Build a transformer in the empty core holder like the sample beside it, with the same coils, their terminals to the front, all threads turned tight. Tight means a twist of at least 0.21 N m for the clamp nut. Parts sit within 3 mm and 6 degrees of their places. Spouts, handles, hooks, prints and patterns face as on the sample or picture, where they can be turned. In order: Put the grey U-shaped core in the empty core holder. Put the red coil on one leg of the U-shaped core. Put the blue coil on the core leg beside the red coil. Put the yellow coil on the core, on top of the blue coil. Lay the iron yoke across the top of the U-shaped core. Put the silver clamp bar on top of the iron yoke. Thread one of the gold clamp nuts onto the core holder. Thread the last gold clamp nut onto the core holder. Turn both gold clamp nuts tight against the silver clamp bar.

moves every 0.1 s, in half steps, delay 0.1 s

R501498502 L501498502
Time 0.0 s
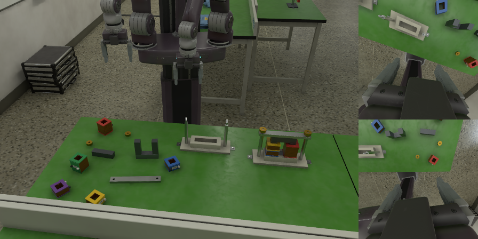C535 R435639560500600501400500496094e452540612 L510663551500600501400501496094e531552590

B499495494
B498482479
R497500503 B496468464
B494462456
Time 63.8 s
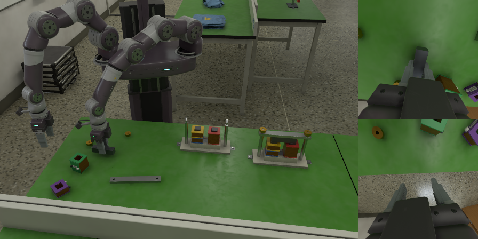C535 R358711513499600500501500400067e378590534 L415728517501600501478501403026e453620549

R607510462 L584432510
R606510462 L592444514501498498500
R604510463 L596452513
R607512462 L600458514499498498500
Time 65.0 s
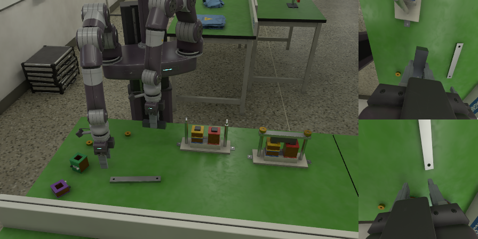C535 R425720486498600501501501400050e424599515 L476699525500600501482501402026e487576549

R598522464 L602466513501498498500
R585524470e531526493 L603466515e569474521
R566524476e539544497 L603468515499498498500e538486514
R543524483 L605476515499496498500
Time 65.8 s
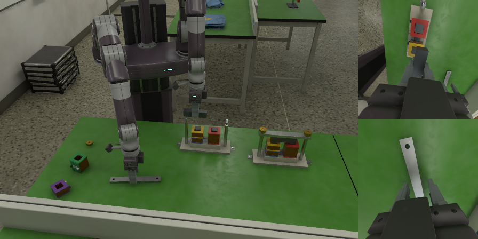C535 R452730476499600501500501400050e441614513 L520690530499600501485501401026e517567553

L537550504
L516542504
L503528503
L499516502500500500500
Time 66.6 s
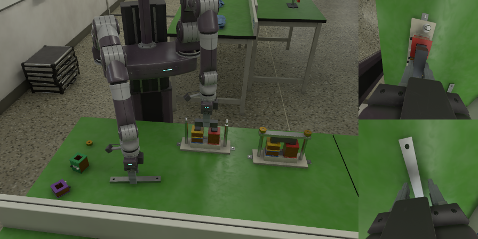C535 R452730476499600501500501400050e441615513 L529704532500600501486501401026e525578546

L499496502
hold
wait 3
R496498501 L496496501
hold
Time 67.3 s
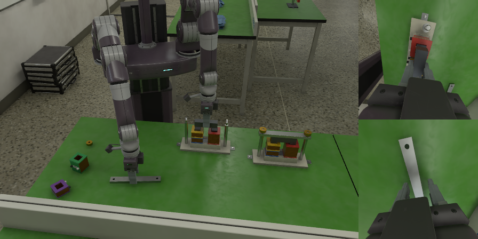C535 R452730476499600501500501400050e441615513 L529704532500600501486501401026e525578546

hold
hold
R503510510500498500500 L501500502
R505522515502498499500 L501506504
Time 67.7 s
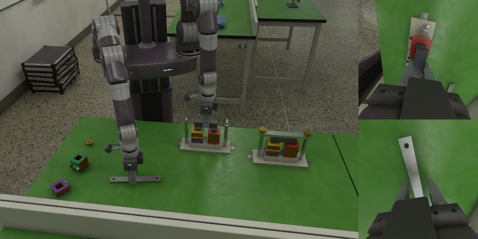C535 R452730476499600501500501400050e440615513 L529705531500600501486501401026e525578546

R502526512 L501510504
R499520504499500498500 L500508500
R499512502 L500504500
R498504501 L499500502
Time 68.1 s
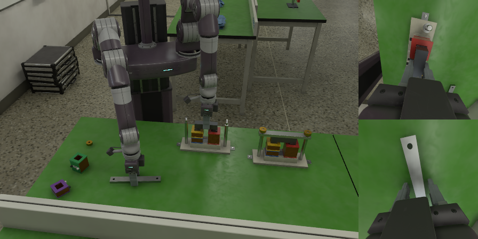C535 R452735478500600502501502400050e441619512 L529707532500600501486501401026e525581544

L499498502
Le493502511
hold
R499500502500500500468
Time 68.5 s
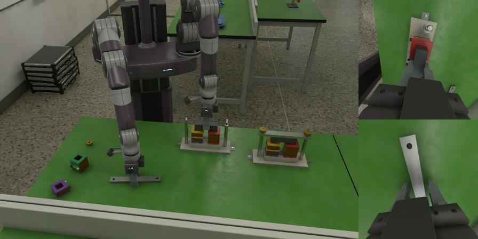C535 R452736478500600501501501400050e441620512 L529708532500600501486501401026e525582545

hold
hold
hold
hold
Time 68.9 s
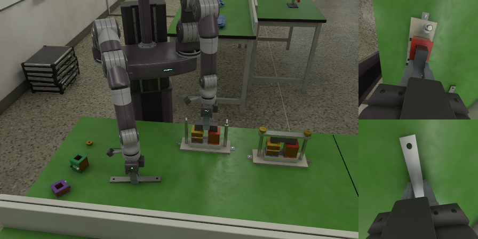C535 R452736478500600501501501400028e441620512 L529708532500600501486501401026e525582545

hold
L499500502499500498513
hold
hold
hold
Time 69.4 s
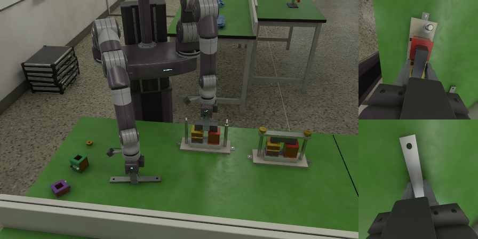C535 R452736478500600501501501400028e441620512 L529708532500600501486501401039e525582545

R501490504 L500488500
R506472507 L498472501
R521450515 L509454502
R545438530500502500500 L528438504500498500500
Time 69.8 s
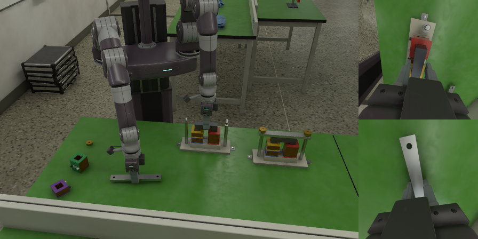C535 R453732479500600501501501400028e441617513 L529704531500600501486501401039e525579546

R564436546500504500500 L555442502500496500500
R574438551500504500500 L579460499502494499500
R577442554502504499500 L596476498502494499500
R579446554502504499500 L601488497500496500500
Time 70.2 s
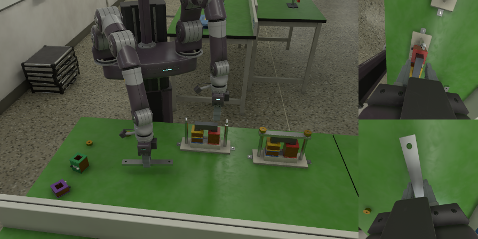C535 R467719488500600500498500400028e449604519 L543694531500600501489501401039e530571553

R579448554502506499500 L599496497500494500500
R579448556 L600500499501494498500
R577450556500504500500 L600502499501494498500
R578450558500506500500 L598502498501494498500
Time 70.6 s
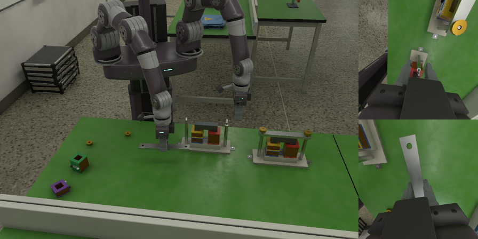C535 R484709500499600500495500400028e459594529 L565693530499600501493501400039e543573555

R580450557 L589502498499496498500
R580452557501504498500 L575502500499496498500
R580452557501506498500 L559502501
R580454557 L542500500
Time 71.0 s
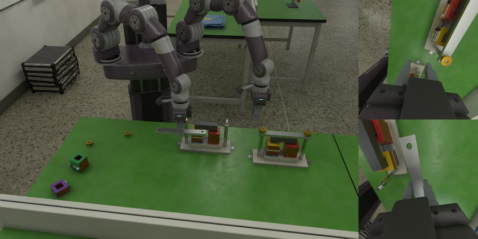C535 R502699512499600500490500400028e467588539 L583694530499600501497501400039e554578556

R580456557502504499500 L525498501
R579460556 L511498501
R572468553499504498500 L501500502499498498500
R562480548499504498500
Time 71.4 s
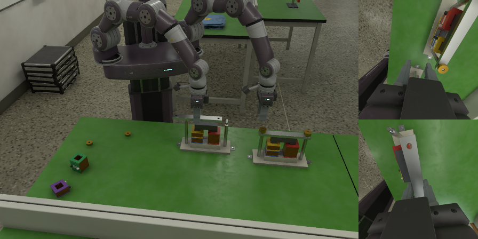C535 R519690524499600500488500401028e474586548 L588694530499600501497501400039e557580557

R546494536
R527508519
R511516509
R501512504
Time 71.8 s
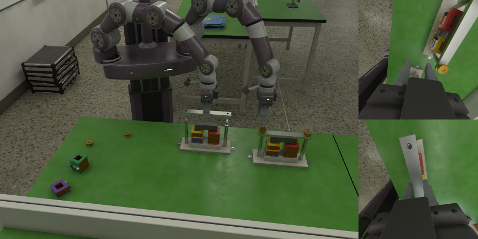C535 R528690530499600500486500401028e479588553 L588694530500600501498501400039e557580557

R499506502 L496496501
R498502501
R499502502
hold
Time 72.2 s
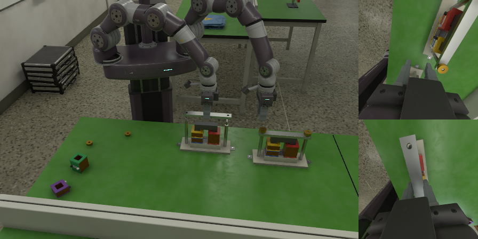C535 R528692530499600500486500401028e480590552 L588694530500600501498501400039e557580557

hold
R496496501
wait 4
R496496501
hold
L496496501
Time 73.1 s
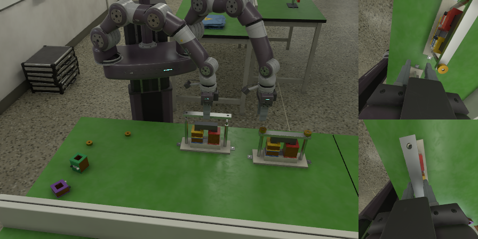C535 R528692530499600500486500401028e480590552 L588694530500600501498501400039e557580557

hold
R497498503
R497502505
R495504506
R495506506
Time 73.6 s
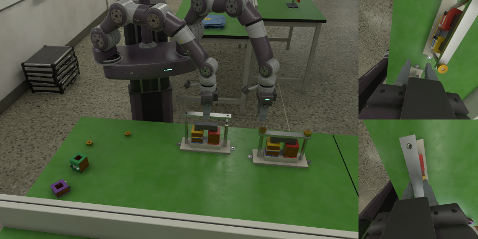C535 R528693531499600500486500401028e480590553 L588694529500600501498501400039e556580557

R497508503
R496508501
R498506501
R499506502
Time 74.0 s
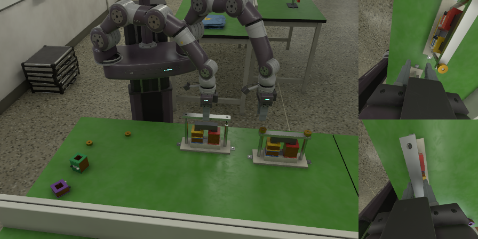C535 R528695531499600500486500401028e481592552 L588694529500600501498501400039e556580557

R499506502
R496508501
R496512501
R497512503500504500500
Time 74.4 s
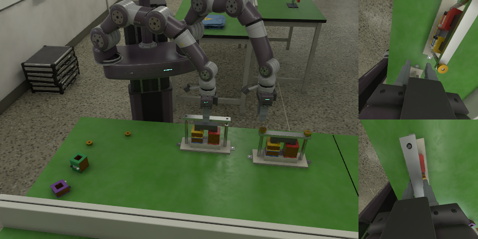C535 R528698531499600500486500401028e481593552 L588694529500600501498501400039e556580557

R497508503
R496504501499498498500
R496502501499496498500
R497500503500500500500
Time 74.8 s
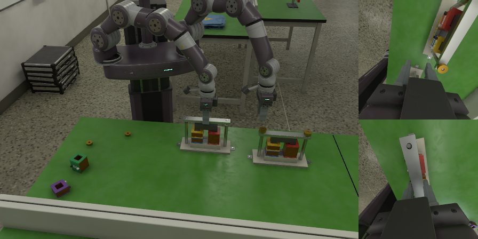C535 R528700531500600500486500401028e482595552 L588694529500600501498501400039e556580557

R497500503501504502500
R498500501500502500500
R501502502500498500500
R499504502
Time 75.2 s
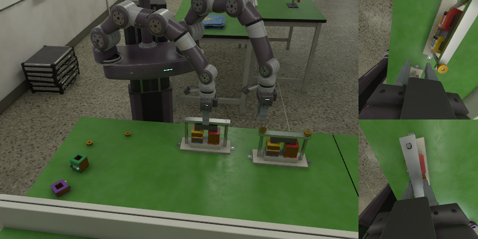C535 R528701531499600500485500401028e482595552 L588694529500600501498501400039e556580557

R496506501
R496506501
R498504501
R499502502
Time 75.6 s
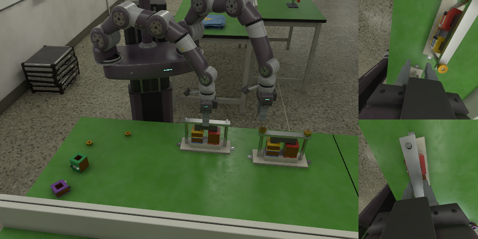C535 R528703531499600500486500401028e482597552 L588694529500600501498501400039e556580557

hold
hold
R496500501500500500513
hold
hold
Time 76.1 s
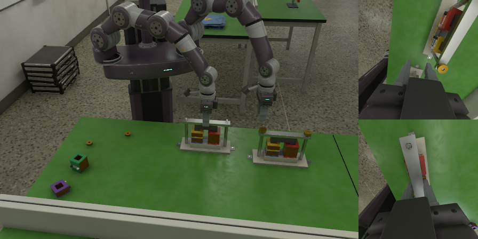C535 R528703531499600500486500401040e483597552 L588694529500600501498501400039e557580557

hold
R499490502
R499476502
R489460499499496498500
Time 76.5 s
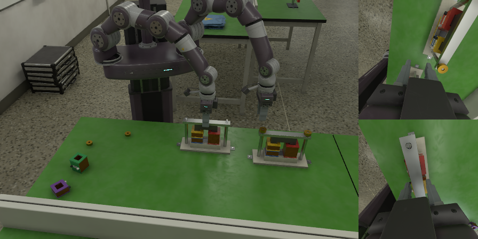C535 R528702531499600500486500401041e482597552 L588694529500600501498501400039e556580557

R471448494499490498500
R450452488500482500500
R434464482501478502500
R430478481501476502500
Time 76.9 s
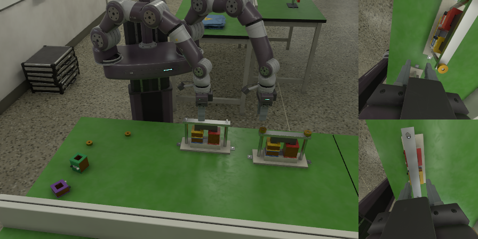C535 R521692529500600500496500400041e477587552 L588694530500600501498501400039e556580557

R436486482500478500500
R448490486500484500500
R460492491499490502500
R475494495
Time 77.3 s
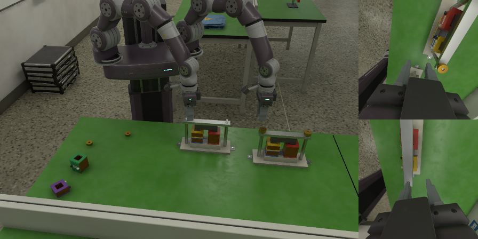C535 R508689525500600501510500400041e470580549 L588694529500600501498501400039e557580557

R487498500501498502500
hold
hold
hold
B497502498
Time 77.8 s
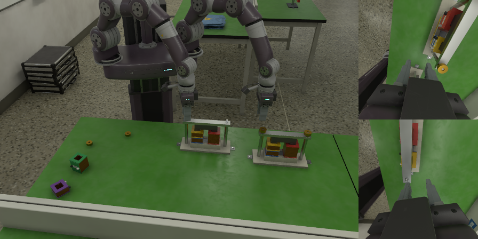C535 R506689525499600501511501401041e468579549 L588694529500600501498501400039e557580557

B487506493
B473513485
B461519478
B453523474
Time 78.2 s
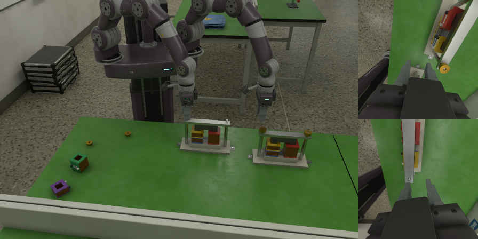C535 R506690528499600501509501400041e469579555 L588694531500600502495502400039e557580561

B450524473
B452523474
B459520477
B471515484
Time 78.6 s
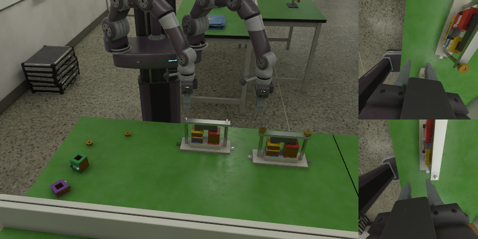C535 R507689550499600500501500400041e472579577 L589694546500600500487500401039e560580576

B484508491
hold
R496500493
hold
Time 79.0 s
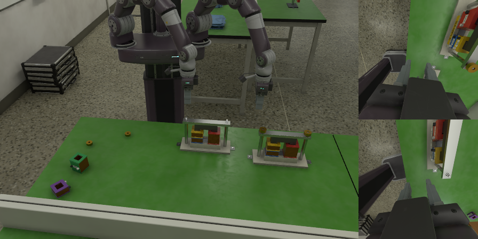C535 R508689557499600500498500400041e473579586 L589694551500600501484501401039e562580581

hold
hold
hold
hold
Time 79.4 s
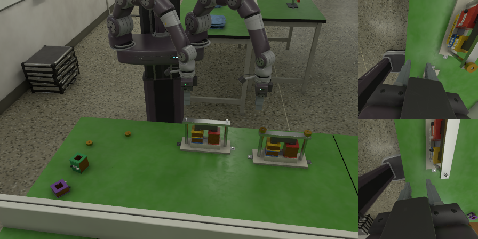C535 R507689556499600501498501400041e473579585 L589694550500600501484501401039e562580581

hold
hold
hold
R479502498 L478500504
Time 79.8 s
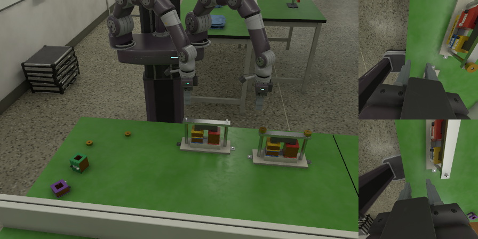C535 R507689556499600501498501400041e473579585 L589694550500600501484501401039e562580581

R454506493500498500500 L456502505
R425510487500492500500 L428502503
R405512483500488500500 L407504503
R394514480498484501500 L397506504
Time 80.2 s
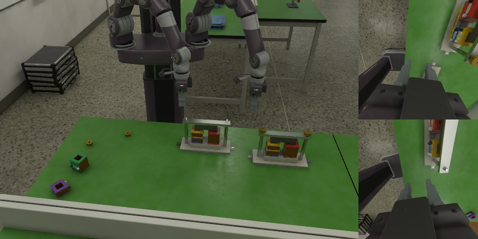C535 R499691554499600501501501400041e469578583 L580695550500600501484501401039e557578580

R391516478498482501500 L395508504
R392516480498484501500 L395508504
R392516480499484502500 L395508504
R391516478499482502500 L393508505499500502500
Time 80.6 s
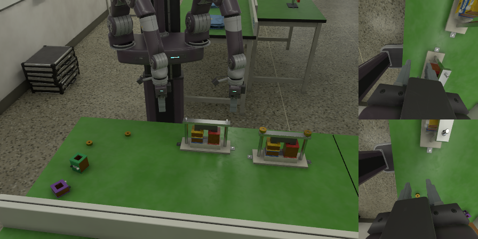C535 R475694549500600501513501401041e457576578 L558697551501600501484501401039e545576578

R391516478499482502500 L391508506
R389518479499482502500 L390508504
R389516477499484502500 L391508506
R389516477501484502500 L390508504
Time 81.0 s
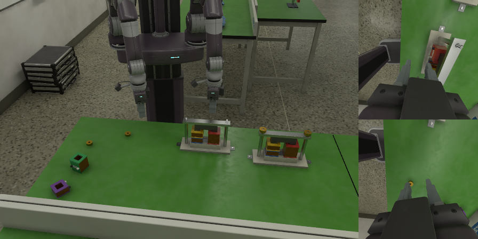C535 R452698545500600501526501403041e444578572 L535699551501600501484501401039e530576575

R389516479499482502500 L391508506501500504512
R391516478499482502500 L393510505
R391516478499482502500 L391510506
R391516476499482502500 L390508504
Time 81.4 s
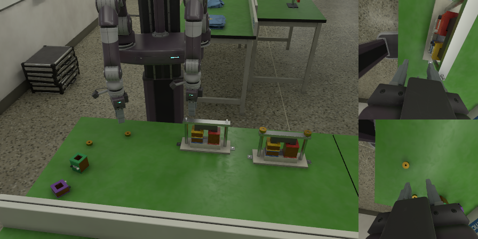C535 R428702540500600501538501408041e428581567 L512701552501600501484502401051e514577574

R389516479499482502500 L392510503
R389516479499484502500 L393512505
R393516478499484502500 L393512505
R394516480501482502500 L395514504
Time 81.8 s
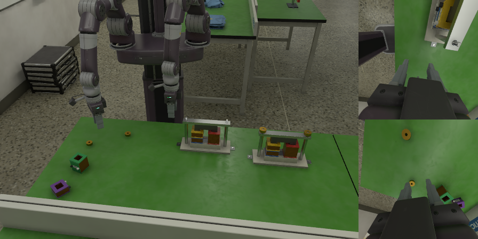C535 R405706534501600500550500413041e413586565 L489704552501600501484502401051e498581575

R396516479501482502500 L395518506
R406512480499486502500 L395520504
R422510484499490502500 L397522504
R440506489 L399526505499500504500
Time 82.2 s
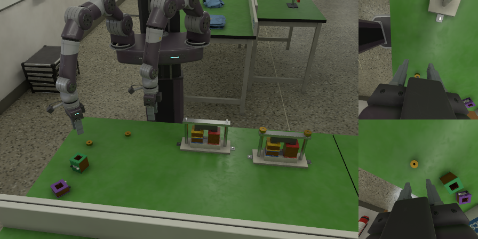C535 R382710530501600501560500420041e399594564 L466708553501600501484501401051e484587577

R460504491499498502500 L402532507
R480500496 L406540505
R494498500 L416546504
L434548503
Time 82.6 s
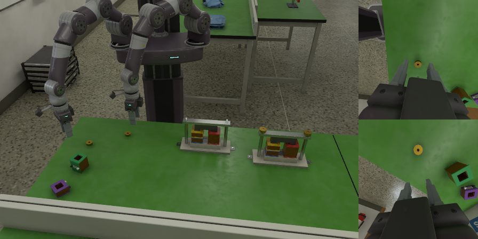C535 R373712528500600500562500422041e394598563 L444715554501600501484501401051e471599580

L457548502
L475540501
L490530501
L498518501
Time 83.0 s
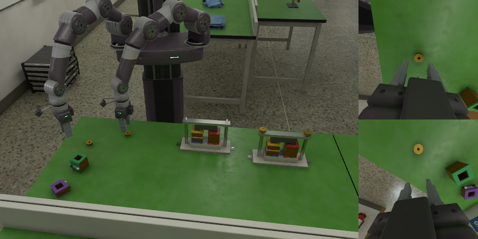C535 R373712528500600500562500422041e394598564 L434726554501600501484501401051e465612580

L501508502
hold
hold
hold
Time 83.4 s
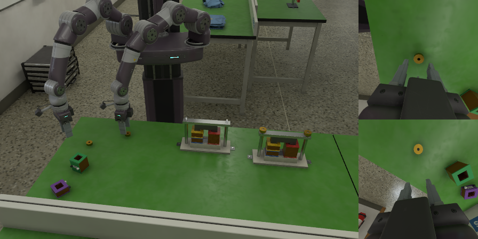C535 R373712528500600500562500422041e394598564 L433728554500600501484501401051e465614580

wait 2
R506498500 L504500501
L506500500
R505496503
hold
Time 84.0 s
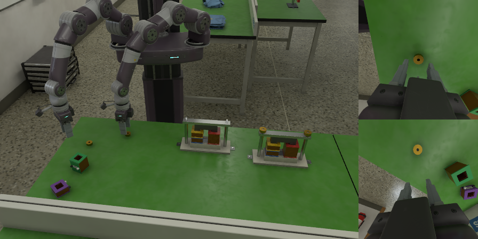C535 R373712527500600500562500422041e394598563 L434729554500600501484501401051e465614580

hold
R515510508 L509512502
R532524516 L517528501502500499500
R549536523 L515532500
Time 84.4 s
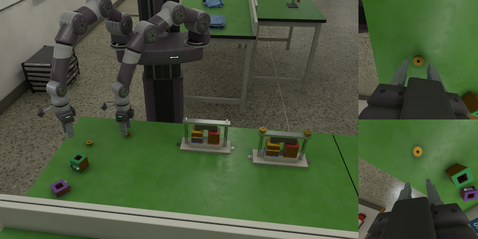C535 R375713529500600500562500422041e395598563 L435731554500600501484501401051e465615580

R558544526500498500511 L504526501
R554546526 L501514504
R544544522 L501504502498500501468
R528534517
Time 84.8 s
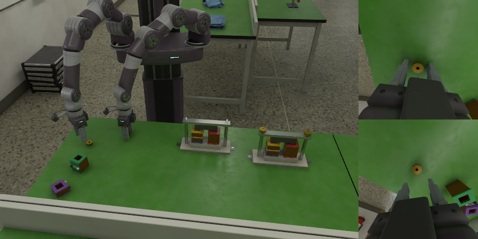C535 R386723533500600501563501422052e399602561 L436736554500600502484502401051e466621579

R515524508
R507514504 L501498502
R502506501
hold
